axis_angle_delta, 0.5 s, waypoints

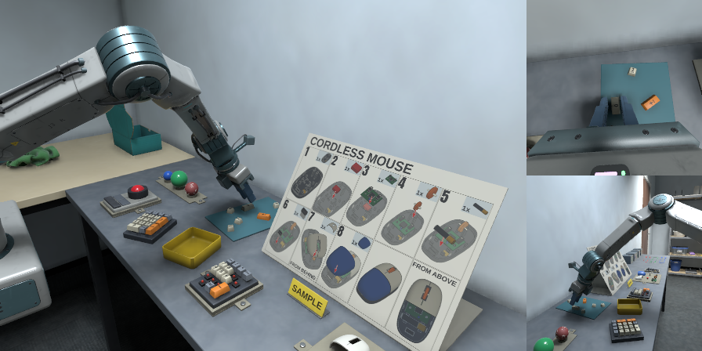R 702 1 45, 49 -1 -87, 0 -100 1, 23. Camera 138 -791 505, 57 73 -38, 79 -62 -1

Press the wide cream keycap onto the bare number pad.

position: 0.1 -0.2 -1.6; rotation: 0.97 -0.21 -0.08 0.5
